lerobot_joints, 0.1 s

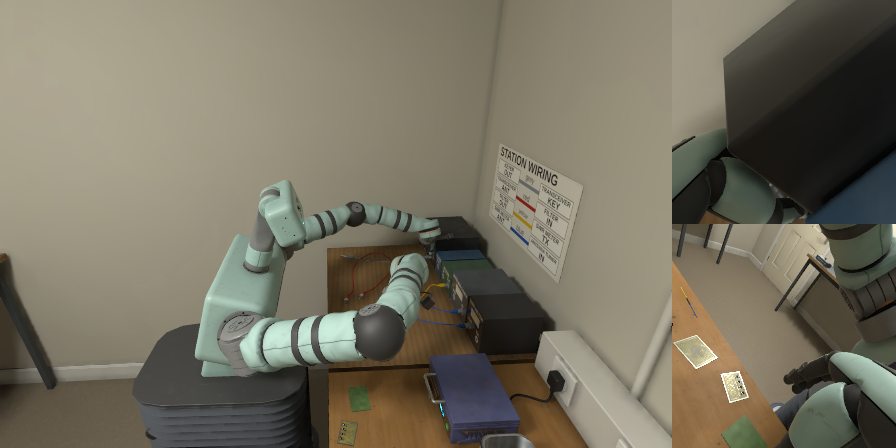R joints 127 56 -93 106 -97 138 5, 419 -157 171, 6 -16 -98, -94 -34 0, 81, tips 13 -10 103, 18 89 104, 3 90 105. L joints 108 58 -113 46 -122 85 -92, 711 487 48, 17 1 -98, 3 -100 -1, 7, tips 13 -28 105, 21 -47 106, 4 -49 104. Torso joints 105. Base. Camera 316 -837 822, 1 91 -42, 100 -3 -4
{"right_j1.pos": 127.3, "right_j2.pos": 56.2, "right_j3.pos": -93.5, "right_j4.pos": 106.2, "right_j5.pos": -96.7, "right_j6.pos": 138.1, "right_j7.pos": 4.9, "right_grip.pos": 100, "right_thumb_x.pos": 12.7, "right_thumb_y.pos": -10.4, "right_thumb_z.pos": 103.3, "right_index_x.pos": 17.8, "right_index_y.pos": 89.0, "right_index_z.pos": 104.3, "right_middle_x.pos": 3.4, "right_middle_y.pos": 89.7, "right_middle_z.pos": 105.3, "left_j1.pos": 107.7, "left_j2.pos": 57.8, "left_j3.pos": -112.6, "left_j4.pos": 46.3, "left_j5.pos": -122.1, "left_j6.pos": 84.6, "left_j7.pos": -91.9, "left_grip.pos": 9, "left_thumb_x.pos": 13.4, "left_thumb_y.pos": -28.5, "left_thumb_z.pos": 104.8, "left_index_x.pos": 21.0, "left_index_y.pos": -47.3, "left_index_z.pos": 105.5, "left_middle_x.pos": 4.0, "left_middle_y.pos": -48.6, "left_middle_z.pos": 104.4, "t1.pos": 104.8, "forward.pos": 0.0, "left.pos": 0.0, "turn_left.pos": 0.0}

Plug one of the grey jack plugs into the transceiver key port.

{"right_j1.pos": 127.3, "right_j2.pos": 56.0, "right_j3.pos": -93.6, "right_j4.pos": 105.9, "right_j5.pos": -96.8, "right_j6.pos": 138.1, "right_j7.pos": 4.6, "right_grip.pos": 100, "right_thumb_x.pos": 12.6, "right_thumb_y.pos": -10.3, "right_thumb_z.pos": 103.3, "right_index_x.pos": 17.8, "right_index_y.pos": 89.0, "right_index_z.pos": 104.3, "right_middle_x.pos": 3.4, "right_middle_y.pos": 89.6, "right_middle_z.pos": 105.3, "left_j1.pos": 107.9, "left_j2.pos": 58.3, "left_j3.pos": -112.7, "left_j4.pos": 47.5, "left_j5.pos": -122.6, "left_j6.pos": 84.2, "left_j7.pos": -90.8, "left_grip.pos": 0, "left_thumb_x.pos": 28.4, "left_thumb_y.pos": -59.5, "left_thumb_z.pos": 88.8, "left_index_x.pos": 17.8, "left_index_y.pos": -34.8, "left_index_z.pos": 100.3, "left_middle_x.pos": 4.1, "left_middle_y.pos": -36.2, "left_middle_z.pos": 97.4, "t1.pos": 104.8, "forward.pos": 0.2, "left.pos": 0.1, "turn_left.pos": 0.0}
